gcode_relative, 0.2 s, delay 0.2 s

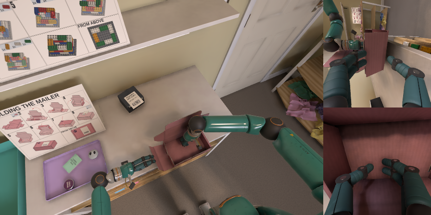R 483 -45 17, 0 1 -100, 0 100 1, 18, tips 0 -17 143, 12 18 144, -12 18 144. L 456 194 74, 0 -95 -30, 0 30 -95, 47, tips 0 32 145, 12 -32 147, -12 -32 147. Base. Camera 285 199 891, 45 -19 -87, -41 -91 -1

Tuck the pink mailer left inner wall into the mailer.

T1 G91 G1 X0.0 Y0.0 Z0.0 A0.0 B0.0 C0.0 S30.4
T2 G91 G1 X0.5 Y-22.1 Z-5.0 A2.3 B-0.1 C0.1 S37.7
T2 M100 (thumb) 0.0 -0.7 -0.1
T2 M100 (index) 0.0 0.9 0.0
T2 M100 (middle) 0.0 1.0 0.0
